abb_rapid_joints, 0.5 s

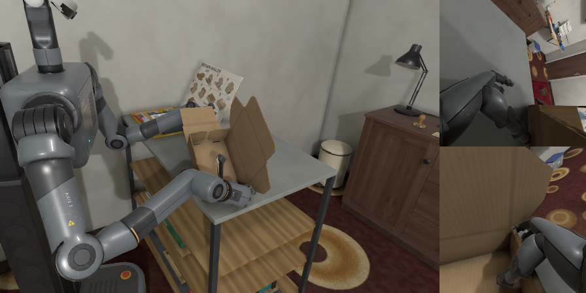R joints 8 39 -26 115 35 -46 92, 583 -112 860, 17 85 -49, 87 -36 -32, 65, tips 17 -7 122, 29 106 124, 6 43 74, -13 40 67. L joints 13 13 1 104 65 -75 66, 584 98 902, -10 -99 -11, -80 2 60, 73, tips 17 15 121, 29 -106 123, 6 -44 75, -13 -41 67. Torso joints 620. Base. Camera 306 -894 1447, 23 86 -46, 97 -23 5
T_ROB_R: MoveAbsJ [7.6,38.7,-26.3,114.9,35.0,-46.3,91.5], vmax, fine, tool0;
T_ROB_R: g_MoveTo 65.1;
T_ROB_R: Set_thumb [17.0,-7.1,122.2];
T_ROB_R: Set_index [29.0,105.5,123.5];
T_ROB_R: Set_middle [5.6,43.4,74.4];
T_ROB_R: Set_ring [-13.1,40.3,66.8];
T_ROB_L: MoveAbsJ [12.6,13.2,0.7,103.8,65.2,-75.5,66.1], vmax, fine, tool0;
T_ROB_L: g_MoveTo 72.8;
T_ROB_L: Set_thumb [17.1,14.7,121.1];
T_ROB_L: Set_index [29.0,-105.6,123.5];
T_ROB_L: Set_middle [5.6,-43.6,75.0];
T_ROB_L: Set_ring [-13.1,-40.6,67.2];
Set_torso [619.7];
Set_base [0.0,0.0,0.0];

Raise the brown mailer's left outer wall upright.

T_ROB_R: MoveAbsJ [7.5,38.7,-26.2,114.8,35.0,-46.1,91.5], vmax, fine, tool0;
T_ROB_R: g_MoveTo 71.0;
T_ROB_R: Set_thumb [16.5,-13.3,122.2];
T_ROB_R: Set_index [28.8,105.7,123.5];
T_ROB_R: Set_middle [5.6,44.0,75.2];
T_ROB_R: Set_ring [-13.2,40.2,66.6];
T_ROB_L: MoveAbsJ [5.2,13.9,-7.6,112.3,50.2,-61.4,69.2], vmax, fine, tool0;
T_ROB_L: g_MoveTo 67.6;
T_ROB_L: Set_thumb [17.4,8.7,123.2];
T_ROB_L: Set_index [29.3,-106.5,123.5];
T_ROB_L: Set_middle [5.6,-43.5,74.9];
T_ROB_L: Set_ring [-13.1,-40.7,67.2];
